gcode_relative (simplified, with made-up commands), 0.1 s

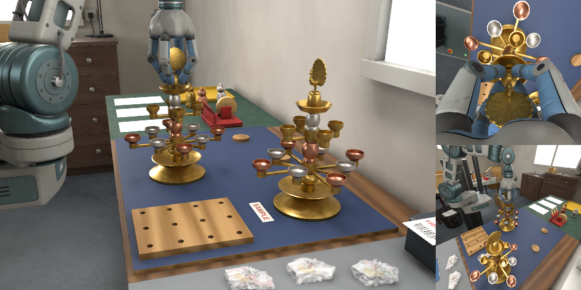R 444 164 276, 0 0 -100, 87 -49 0, 22, tips 0 -19 158, 20 0 158, 0 22 158, -20 0 157. Base. Camera 270 -872 460, 25 91 -33, 96 -27 0

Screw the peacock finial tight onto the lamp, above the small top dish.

G91 G1 X0.3 Y0.0 Z-0.1 A0.0 B0.0 C-11.9 S6.8
M100 (index) -0.1 1.0 -0.5
M100 (ring) -0.6 1.0 0.0
